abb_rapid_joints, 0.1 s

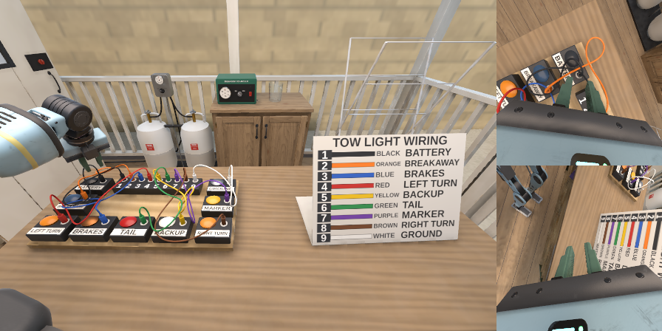R joints 76 75 -25 109 -63 94 74, 421 -347 1112, 10 58 -81, 57 63 52, 21. L joints 99 70 -65 71 61 -89 67, 530 659 994, 15 35 -93, 93 -37 1, 26. Torso joints 435. Base. Head 17 35. Camera 182 26 1363, 78 24 -58, 30 -96 0
T_ROB_R: MoveAbsJ [75.5,74.8,-25.2,108.9,-62.6,94.4,74.1], vmax, fine, tool0;
T_ROB_R: g_MoveTo 21.1;
T_ROB_L: MoveAbsJ [98.7,69.7,-65.4,71.0,61.4,-89.0,66.9], vmax, fine, tool0;
T_ROB_L: g_MoveTo 25.5;
Set_torso [435.4];
Set_base [0.0,0.0,0.0];
Set_head [17.2,35.5];

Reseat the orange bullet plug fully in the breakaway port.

T_ROB_R: MoveAbsJ [75.5,74.9,-25.2,109.0,-62.6,94.3,74.2], vmax, fine, tool0;
T_ROB_L: MoveAbsJ [98.2,75.7,-63.7,80.1,63.2,-92.8,70.8], vmax, fine, tool0;
Set_base [0.0,-0.2,0.0];
